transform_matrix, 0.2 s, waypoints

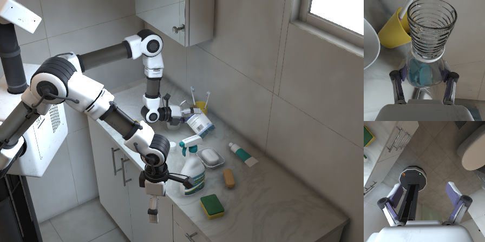R 564 -247 330, 0 0 -100, 0 -100 0, 96. L 557 532 114, 81 50 -30, 48 -28 83, 70. Camera 801 -1183 1346, -14 80 -59, 99 17 0
right matrix: 1.000 0.000 -0.002 0.564 0.000 -1.000 -0.002 -0.247 -0.002 0.002 -1.000 0.330; gripper: 0.096
left matrix: -0.329 0.478 0.814 0.557 0.823 -0.278 0.496 0.532 0.464 0.833 -0.301 0.114; gripper: 0.070

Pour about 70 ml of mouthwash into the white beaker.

right matrix: 1.000 0.000 -0.001 0.564 0.000 -1.000 -0.001 -0.247 -0.001 0.001 -1.000 0.330
left matrix: -0.352 0.434 0.829 0.559 0.837 -0.250 0.486 0.531 0.418 0.866 -0.276 0.114; gripper: 0.058
